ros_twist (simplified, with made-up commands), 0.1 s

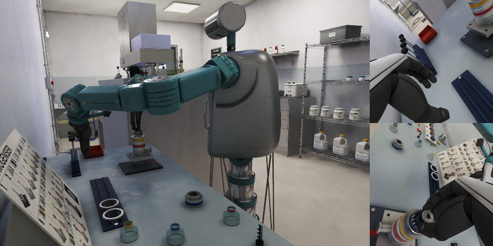R 445 156 188, 0 0 -100, -28 96 0, 19, tips 15 30 124, 24 64 126, 7 64 125. L 498 432 152, 0 0 -100, -71 71 0, 52, tips 15 -13 125, 24 -80 126, 7 -80 126. Base. Camera -109 1109 393, 32 -93 -18, -95 -32 -3

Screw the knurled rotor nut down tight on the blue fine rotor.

right_twist: {linear: {x: -0.002, y: 0.001, z: 0.005}, angular: {x: 0.01, y: -0.03, z: 0.16}}
right_gripper: {position: 0.004}
right_thumb: {thumb_x: -0.004, thumb_y: 0.018, thumb_z: -0.002}
right_index: {index_x: 0.000, index_y: 0.000, index_z: 0.000}
right_middle: {middle_x: 0.000, middle_y: 0.000, middle_z: 0.000}
left_twist: {linear: {x: 0.000, y: 0.000, z: 0.000}, angular: {x: 0.00, y: 0.00, z: 0.00}}
left_gripper: {position: 0.052}
left_thumb: {thumb_x: 0.000, thumb_y: 0.000, thumb_z: 0.000}
left_index: {index_x: 0.000, index_y: 0.000, index_z: 0.000}
left_middle: {middle_x: 0.000, middle_y: 0.000, middle_z: 0.000}
cmd_vel: {linear: {x: 0.000, y: 0.000}, angular: {z: 0.00}}
